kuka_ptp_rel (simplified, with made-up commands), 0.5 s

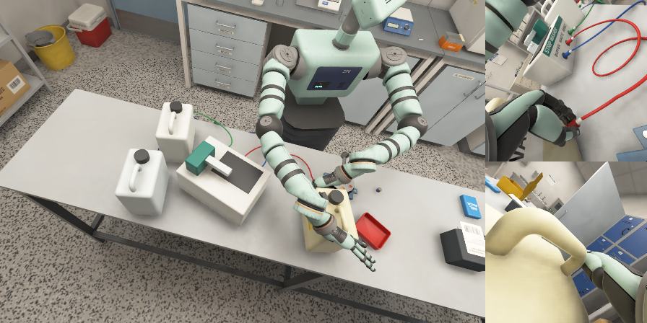R joints 80 37 -45 42 112 -55 -23, 745 -157 137, 26 24 -93, 68 64 36, 24, tips 44 89 62, 22 121 81, 4 129 86. L joints 87 18 -68 70 103 -63 -6, 521 -137 55, 14 1 -99, -5 100 1, 9, tips 14 -26 105, 21 -47 106, 6 -50 105. Torso joints 251. Base. Camera 848 -544 853, -51 16 -85, 13 99 11

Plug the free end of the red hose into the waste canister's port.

R: PTP_REL {A1 1.56, A2 -1.08, A3 0.65, A4 -3.15, A5 0.85, A6 -1.36, A7 -1.38}
R: GRIP(27.0)
R: SET_thumb({thumb_x 2.6, thumb_y -0.7, thumb_z 0.0})
L: PTP_REL {A1 -0.04, A2 0.20, A3 0.03, A4 0.24, A5 -0.01, A6 -0.01, A7 0.04}
L: GRIP(0.0)
